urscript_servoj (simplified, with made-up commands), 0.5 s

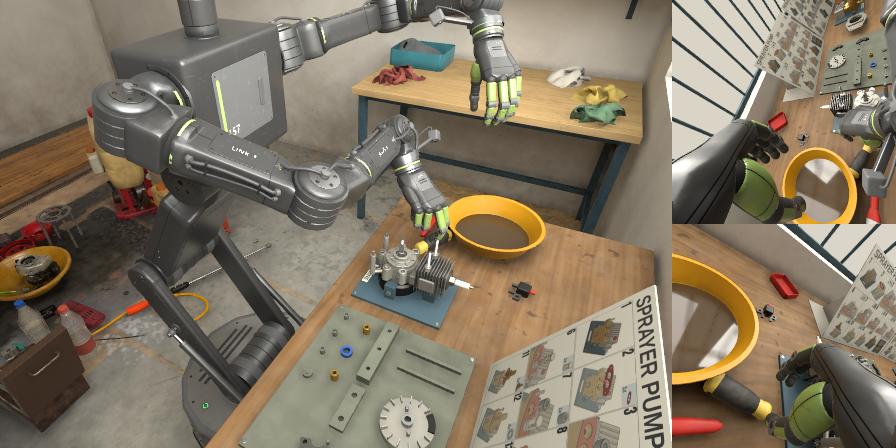R joints 67 -13 -89 76 32 -106 112, 454 125 893, 2 -1 -100, 87 -48 2, 42, tips 15 18 124, 24 75 126, 6 75 125, -10 40 66, -21 39 59. L joints 105 62 -91 95 110 -67 -20, 507 257 1125, 1 0 -100, -61 80 0, 57, tips 15 -11 124, 21 -83 126, 4 -83 125, -13 -84 122, -28 -86 109. Torso joints 453. Base. Camera 627 -635 1476, -37 71 -60, 89 45 -2
right: servoj([1.1761, -0.2195, -1.5579, 1.3257, 0.5570, -1.8578, 1.9583])
right: rq_move(144)
right: set_thumb([0.015, 0.018, 0.124])
right: set_index([0.024, 0.075, 0.126])
right: set_middle([0.006, 0.075, 0.125])
right: set_ring([-0.010, 0.040, 0.066])
right: set_little([-0.021, 0.039, 0.059])
left: servoj([1.8405, 1.0736, -1.5804, 1.6501, 1.9251, -1.1686, -0.3511])
left: rq_move(102)
left: set_thumb([0.015, -0.011, 0.124])
left: set_index([0.021, -0.083, 0.126])
left: set_middle([0.004, -0.083, 0.125])
left: set_ring([-0.013, -0.084, 0.122])
left: set_little([-0.028, -0.086, 0.109])
set_torso([0.453])
set_base([0.000, 0.000, 0.0000])

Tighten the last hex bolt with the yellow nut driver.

right: servoj([1.1390, -0.2249, -1.5814, 1.3020, 0.5371, -1.8200, 1.9561])
right: rq_move(143)
right: set_index([0.024, 0.074, 0.126])
right: set_little([-0.022, 0.040, 0.058])
left: servoj([1.8387, 1.0697, -1.5601, 1.6427, 1.9241, -1.1870, -0.3471])
left: rq_move(101)
left: set_thumb([0.015, -0.010, 0.124])
left: set_index([0.021, -0.084, 0.126])
set_torso([0.447])
set_base([0.000, 0.000, 0.0005])
